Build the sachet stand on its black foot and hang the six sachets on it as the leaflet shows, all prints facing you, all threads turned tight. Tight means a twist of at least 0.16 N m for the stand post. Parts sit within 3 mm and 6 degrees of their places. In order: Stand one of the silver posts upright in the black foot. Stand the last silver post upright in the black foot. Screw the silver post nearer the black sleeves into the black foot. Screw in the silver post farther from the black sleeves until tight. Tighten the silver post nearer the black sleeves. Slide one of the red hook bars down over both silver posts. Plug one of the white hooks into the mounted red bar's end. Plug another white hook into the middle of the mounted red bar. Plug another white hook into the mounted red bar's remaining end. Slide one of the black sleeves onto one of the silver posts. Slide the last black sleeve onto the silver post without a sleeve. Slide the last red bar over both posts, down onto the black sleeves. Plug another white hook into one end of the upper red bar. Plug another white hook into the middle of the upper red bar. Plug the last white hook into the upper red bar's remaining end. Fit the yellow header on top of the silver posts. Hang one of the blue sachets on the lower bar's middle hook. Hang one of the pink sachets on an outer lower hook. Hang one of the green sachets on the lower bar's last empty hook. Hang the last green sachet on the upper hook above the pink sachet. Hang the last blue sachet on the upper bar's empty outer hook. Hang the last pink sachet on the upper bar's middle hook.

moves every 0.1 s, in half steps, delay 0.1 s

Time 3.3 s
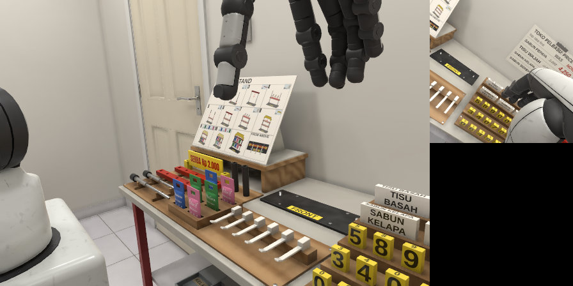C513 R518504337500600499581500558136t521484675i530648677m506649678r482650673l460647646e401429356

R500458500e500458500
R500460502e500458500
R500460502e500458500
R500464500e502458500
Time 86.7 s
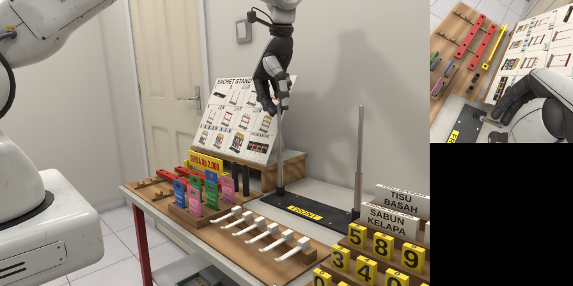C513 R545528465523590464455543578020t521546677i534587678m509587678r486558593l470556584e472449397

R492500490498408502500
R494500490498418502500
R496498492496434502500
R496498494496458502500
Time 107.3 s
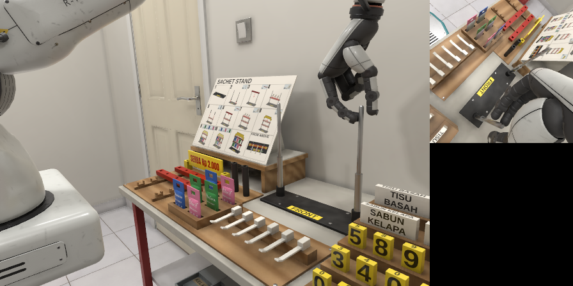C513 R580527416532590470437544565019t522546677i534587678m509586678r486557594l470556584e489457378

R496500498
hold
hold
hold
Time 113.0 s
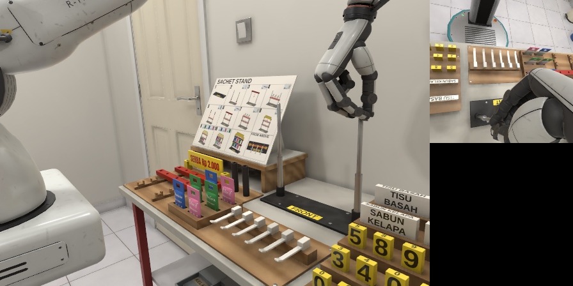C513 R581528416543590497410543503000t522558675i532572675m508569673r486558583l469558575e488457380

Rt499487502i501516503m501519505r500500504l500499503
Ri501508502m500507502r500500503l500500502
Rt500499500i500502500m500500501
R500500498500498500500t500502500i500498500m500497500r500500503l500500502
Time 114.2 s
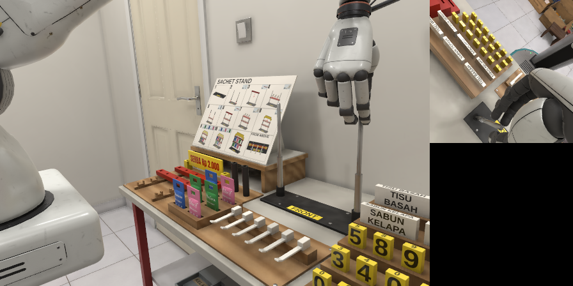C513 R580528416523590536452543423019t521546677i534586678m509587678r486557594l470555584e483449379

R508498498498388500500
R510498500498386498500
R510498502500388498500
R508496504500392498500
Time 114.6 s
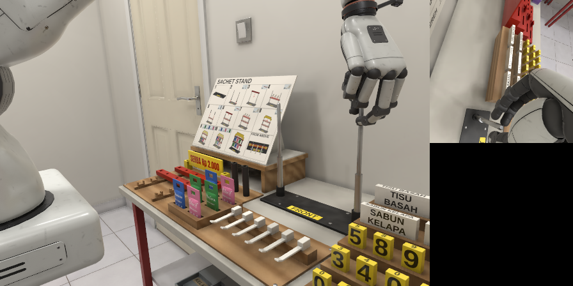C513 R580528416487591540527542413019t521546677i534586678m509587678r486557594l470555584e480444377

R506496504500396496500
R504498506502398496500
R502498508502402498500
R502496508502406498500
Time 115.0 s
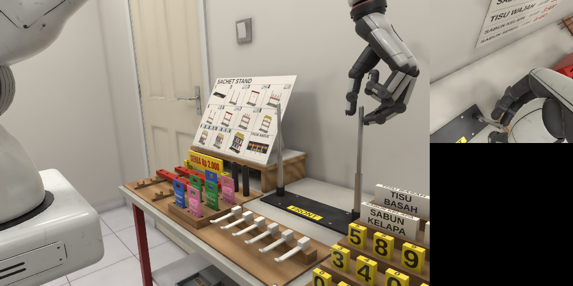C513 R580528415462591518581542458019t521546677i534586678m509587678r486557594l470555584e480443375

R502498508502408498500
R500498508502412498500
R496498508504414498500
R494498508504414500500
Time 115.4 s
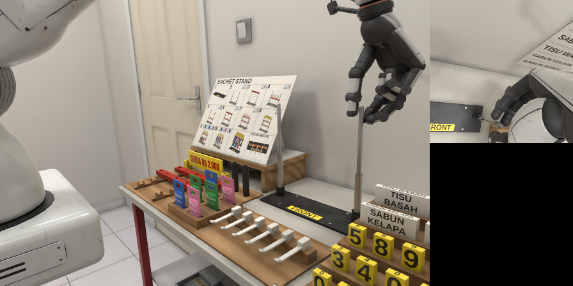C513 R580528416459591489588542520019t521546677i534586678m509587678r486557594l470555584e482445374

R494498506502412500500
R494498506502410500500
R492498504502414500500
R492498504502412502500
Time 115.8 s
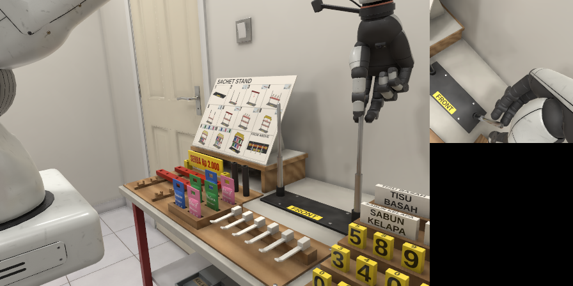C513 R580528416475590465557543570019t521546677i534586678m509587678r486557594l470555584e485448375

R490498504502414502500
R488500502502412502500
R488498500500410502500
R488498498500410502500
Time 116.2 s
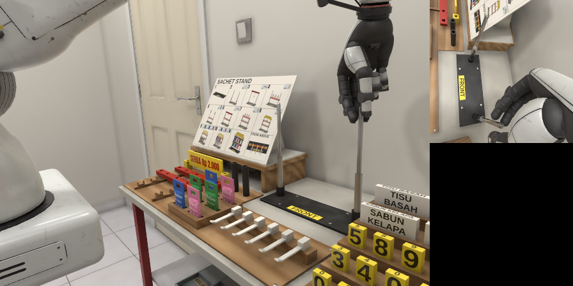C513 R580528416502590457500543590019t521546677i534586678m509587678r486557594l470555584e487453376

R488500496500408504500
R490500494498410504500
R492500494498426502500
R492498496498444502500
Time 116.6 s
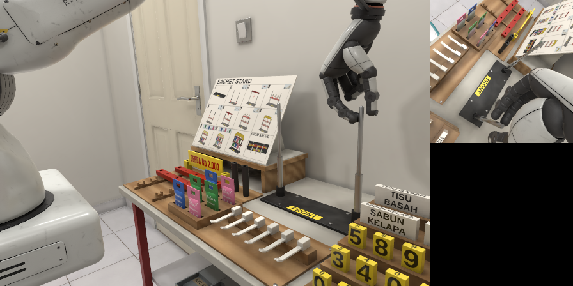C513 R580527416528590467444543571019t521546677i534586678m509587678r486557594l470555584e489457378

R492500496498468502500
hold
hold
hold
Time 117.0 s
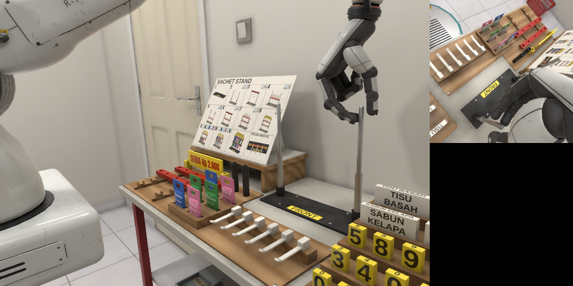C513 R580528416534590473430543557019t521546677i534586678m509587678r486557594l470555584e489457379

hold
hold
Rt500506500i500494500m500494500
hold
Rt500506500i500494500m500494500
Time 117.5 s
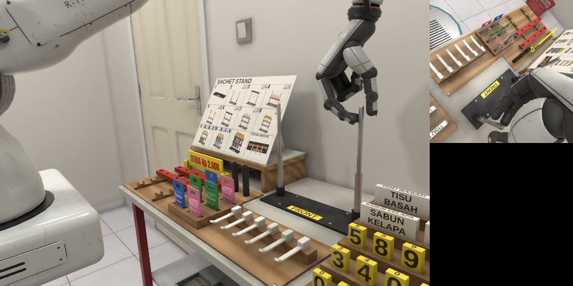C513 R580528416533590473431543558016t521548677i534585678m509585678r486557594l470555584e489458379

Rt500505500i500494500m500494500
Rt500505500i500494500m500494500
Rt500502499i500498499m500498499
Rt501513495i498495497m500494496r500500498l500500498
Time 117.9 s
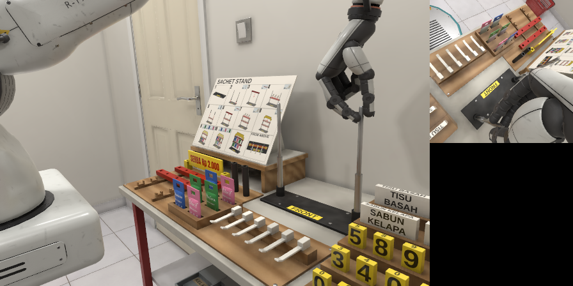C513 R580528416533590473431543558004t521553678i534577679m509578679r486557594l470555584e489458379

Rt503524490i497491495m499489493r500500496l501500496
Rt503527489i497489495m499487493r500500496l501501496
Rt503529488i498489495m499487493r500500496l501501496
R496496502500512500500t503529488i498489495m499488494r500500496l501501496
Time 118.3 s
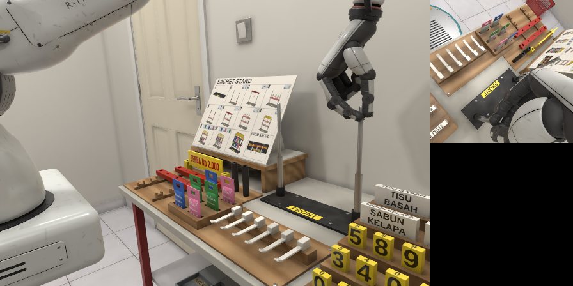C513 R580528416533590473431543558000t522557675i533574676m509575676r486557590l470556581e489458379

R496496502500534500500t503528488i497489496r500501496
R496496506500558500500r500501496l500501497
R496498510500580500500r499501496l500501497
R500498510500590500500
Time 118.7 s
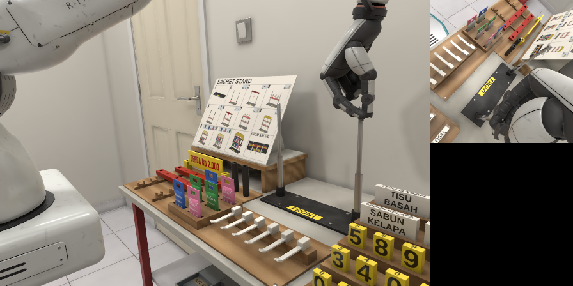C513 R581528415526590465446543572000t521561674i532569675m508569673r486558585l470557577e490459378

R502496510502592498500r499501497l500501497
R504496508502592498500
R504496508502592496500t503525489r500502498l500501498
R506496506502590496500
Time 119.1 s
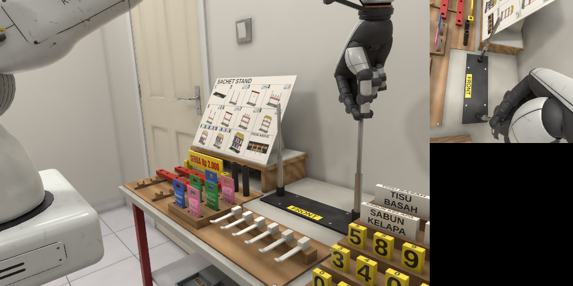C513 R580528415497590456504544590000t521562674i532569675m508569673r486559581l469559573e489456376

R508496504502588496500
R510496502502588496500r500502499
R510496500500588496500
R510496498500590496500
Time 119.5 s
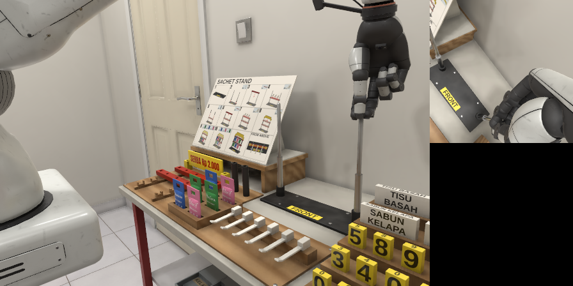C513 R579528415471590468559543568000t521561674i532569675m508568673r486560580l469559572e486450374

R510496496498590496500
R510496494498588496500
R508496492498588496500
R508494490498590498500
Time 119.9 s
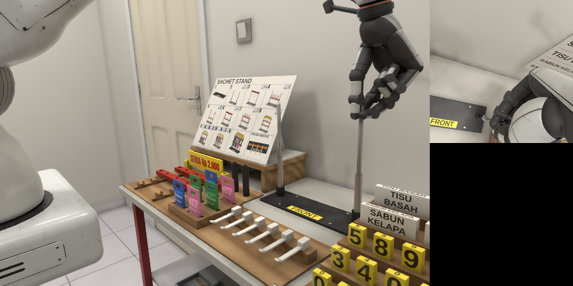C513 R579528416458590493589543516000t521561674i532569675m508568673r486561580l469559572e482444374

R506496488496594498500
R503496486496596498500
R501496484496600500500
R499496484498604500500
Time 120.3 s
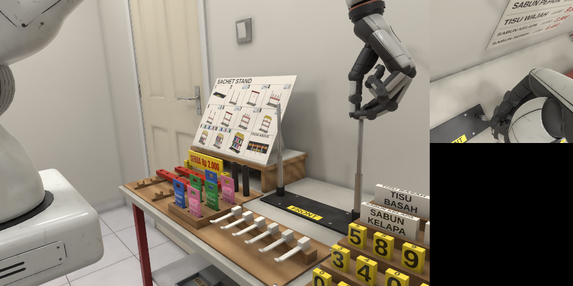C513 R579528417464591522579542455000t521561674i532569675m508568673r486561580l469559572e479441374

R497496484498608500500
R493496482498610502500
R491496484498614504500
R489496484498616504500
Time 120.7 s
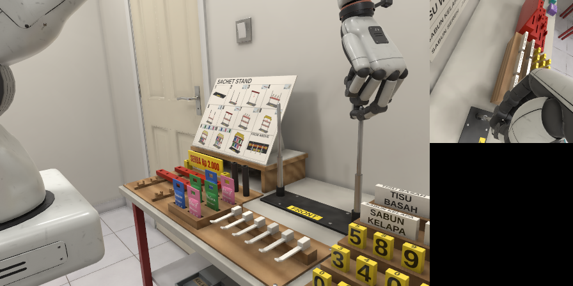C513 R580528417491591542523542413000t522561674i532569675m508568673r486561580l469559572e479442377

R487496486498616504500
R486496491500618502500
R484496493500618502500
R484496497502612504500
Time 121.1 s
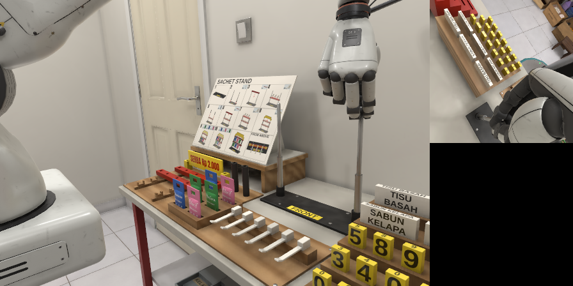C513 R581528417527590534448543426000t521561674i532569675m508568673r486561580l469559572e483448379

R484496499502610504500
R486496499502592502500
R486496501502574502500
R486494501504546502500
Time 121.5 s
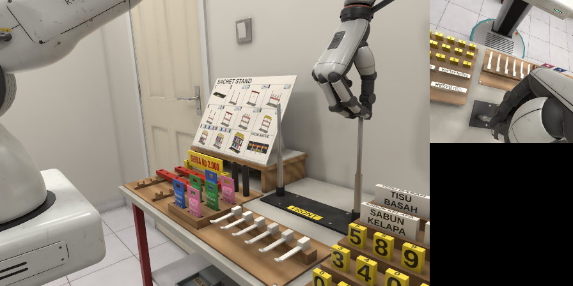C513 R581528416543590505411543484000t521560675i531568675m508567673r486561580l469559572e487456381

hold
R486494499502504500500
hold
hold
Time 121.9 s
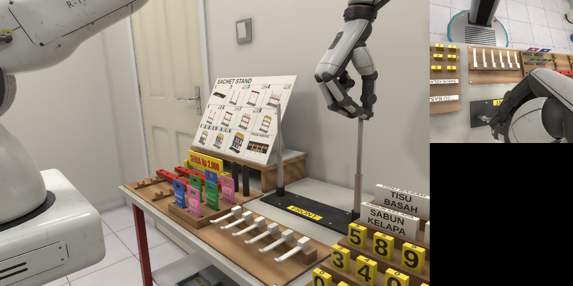C513 R581528416543590497410543503000t521560675i531568675m508567673r486561580l469559572e488457380

Rt504526489i499493497
Rt503522491i499496498m500498499r500499501l500500501
Rt502507497i501506501m501507502r500497504l501499504
Rt501491501i501511502m501515504r500498508l501497510
Rt500486502i501512502m501519505r500497511l501498507
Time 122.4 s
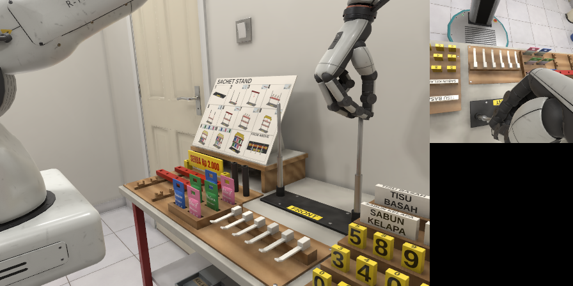C513 R581528416543590497410543503000t521560675i532569675m508568673r486560581l469559573e488457380

Rt500486502i502517504m501520506l500499503
Rt500490501i501514502m501512503l500500502
Rt500498500i500505501m500502500r500500502l500500502
Rt500502500m500498500l501500502
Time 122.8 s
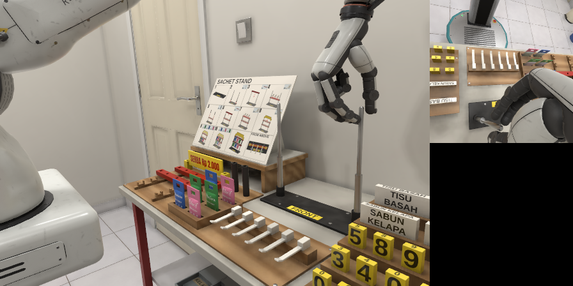C513 R579527416543590497410543504023t521544677i534588678m509590679r486557592l469556581e487456380

R500498496500486500500i500497500m500497500r500500501l501500502
R500498494500464500500m500498500
R500498492500436500500l500499502
R500498492500410500500
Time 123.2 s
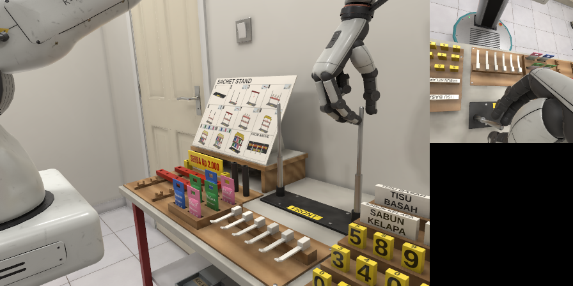C513 R580528416543590503410543492020t521546677i534587678m509587678r486557594l470556584e487455380

R502498490500396500500
R504498490498390500500
R506498492498388500500
R506498496498386500500
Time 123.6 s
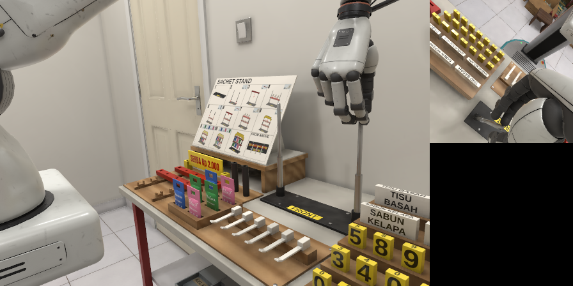C513 R580528415529590532439543433020t521546677i534587678m509587678r486557594l469555585e483449379

R508498496498384498500
R508498498498386498500
R508498502498388498500
R508498504500388498500
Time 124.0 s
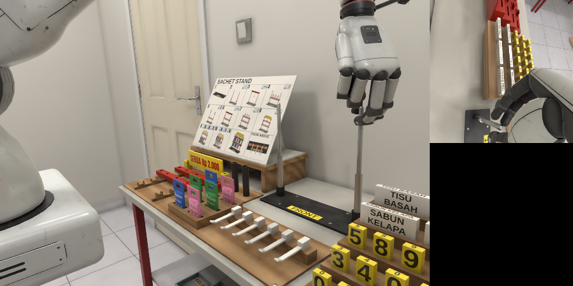C513 R580528415495591542511542410020t521546677i534587678m509587678r486557594l469555585e480444377

R508496504500392498500
R506496506502396498500
R504498508502402498500
R502498508502406496500
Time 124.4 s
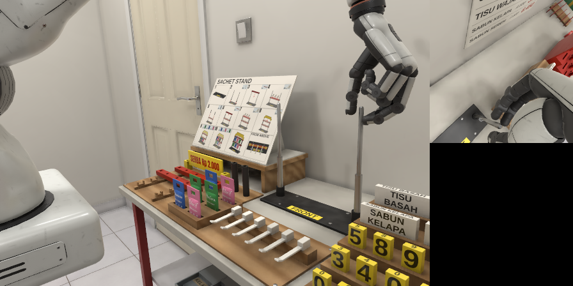C513 R580528416465591523574542447020t521546677i534587678m509587678r486557594l469555585e480443375

R500498508502408496500
R500498508502410498500
R498498508502410500500
R496498508504412500500
